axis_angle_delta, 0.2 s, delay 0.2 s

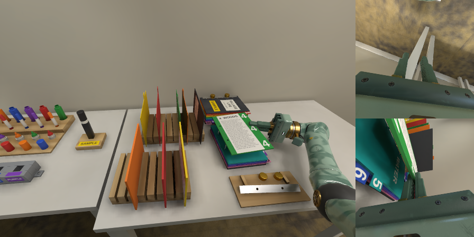R 577 -412 939, 48 87 -6, 0 6 100, 5. L 294 149 662, 19 -22 -96, 8 97 -21, 28. Base. Head -12 37. Camera 171 -19 1337, 78 -17 -61, -21 -98 0

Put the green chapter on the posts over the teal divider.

right position: 0.0 0.0 -1.0; rotation: 0.95 0.29 -0.11 0.1; gripper: 0.0
left position: 0.0 0.0 0.0
base: 0.0 0.0 0.0
